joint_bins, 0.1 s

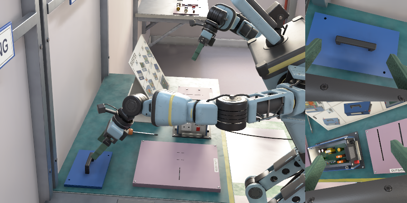R joints 132 68 -72 134 -83 78 74, 433 -216 210, 42 34 -84, 0 -93 -37, 110. L joints 127 45 -102 64 -98 51 24, 754 406 81, 60 1 -80, 0 -100 -1, 110. Torso joints 351. Base. Camera 482 1750 877, 6 -91 -41, -100 -8 3

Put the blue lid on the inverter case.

128 128 128 128 128 128 128 255 128 128 128 127 128 128 128 255 128 128 128 128
